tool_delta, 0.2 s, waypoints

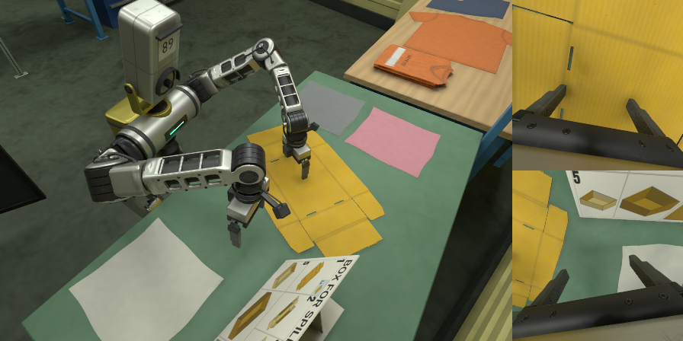R -5 609 362, 0 100 0, -45 0 -89, 110. L 159 786 709, 11 99 5, 44 0 -90, 110. Base. Camera 1622, 1 76 65, 100 -2 0

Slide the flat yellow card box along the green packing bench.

R501500500 L498497507500499500501 B500500500
